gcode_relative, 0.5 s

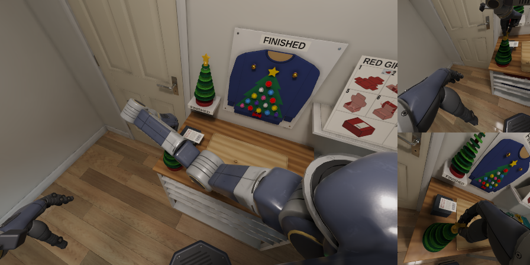R 601 -83 286, 0 -1 -100, 34 -94 1, 4, tips 14 36 124, 24 54 125, 7 57 126, -10 42 56, -22 41 51. L 331 271 366, 0 -26 -97, -100 0 0, 96, tips 15 12 123, 21 -106 124, 4 -106 125, -13 -107 122, -28 -104 102. Base. Head -22 50. Camera 102 -28 856, 60 -24 -77, -37 -93 0

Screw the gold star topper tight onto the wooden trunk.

T1 G91 G1 X0.8 Y0.7 Z8.6 A0.0 B0.0 C0.0 S5.2
T1 M100 (thumb) -4.2 -24.5 9.1
T1 M100 (index) 2.5 11.4 4.0
T1 M100 (middle) 1.1 13.6 5.4
T2 G91 G1 X0.3 Y0.1 Z-0.1
